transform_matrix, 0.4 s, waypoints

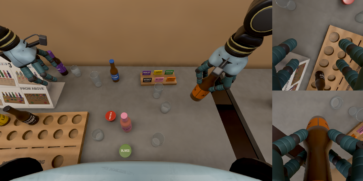R 372 -256 1136, 0 1 -100, 72 70 0, 27, tips 19 -21 131, 19 22 131, -19 20 131, -19 -19 131. L 422 326 1126, 6 -18 -98, -94 -34 0, 61, tips 19 39 131, 19 -39 131, -19 -39 131, -19 39 131. Base. Head 0 57. Camera 123 -6 1469, 54 0 -84, 0 -100 0
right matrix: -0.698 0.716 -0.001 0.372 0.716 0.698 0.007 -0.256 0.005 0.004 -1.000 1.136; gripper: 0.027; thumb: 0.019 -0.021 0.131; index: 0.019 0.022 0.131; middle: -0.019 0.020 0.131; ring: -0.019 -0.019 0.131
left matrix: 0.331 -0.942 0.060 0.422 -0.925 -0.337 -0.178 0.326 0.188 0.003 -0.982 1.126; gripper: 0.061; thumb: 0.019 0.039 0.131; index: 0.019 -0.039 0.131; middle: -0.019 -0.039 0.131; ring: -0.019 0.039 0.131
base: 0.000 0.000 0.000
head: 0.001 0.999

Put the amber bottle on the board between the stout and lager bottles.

right matrix: -0.698 0.716 -0.001 0.371 0.716 0.698 0.004 -0.253 0.004 0.003 -1.000 1.138; gripper: 0.012; thumb: 0.019 -0.007 0.125; index: 0.019 -0.001 0.122; middle: -0.019 -0.001 0.122; ring: -0.019 0.001 0.122
left matrix: 0.331 -0.942 0.060 0.422 -0.924 -0.337 -0.183 0.330 0.192 0.005 -0.981 1.125; gripper: 0.062; thumb: 0.019 0.040 0.131; middle: -0.019 -0.040 0.131; ring: -0.019 0.040 0.131
base: -0.010 0.058 -0.001
head: 0.003 0.999
